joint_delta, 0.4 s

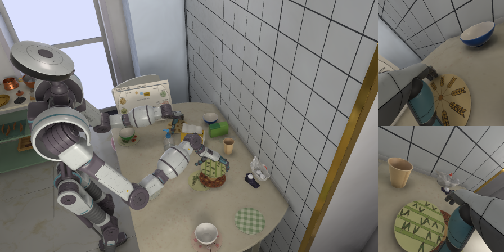R joints 36 12 -28 88 -8 -86 56, 744 -145 64, -2 1 -100, 86 -51 -2, 119, tips 22 -37 137, 30 152 137, 6 153 139. L joints 26 24 -15 88 -7 -80 63, 693 389 6, 0 2 -100, -65 -76 -1, 119, tips 21 32 142, 30 -146 143, 4 -146 143. Torso joints 555. Base. Camera 229 -1295 1441, 24 73 -64, 94 -35 -4

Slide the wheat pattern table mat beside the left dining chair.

R503499500497500500500500t500500500i500499501m500500500 L646436524267427491602500t502495503i500502501m501500501 B500500500
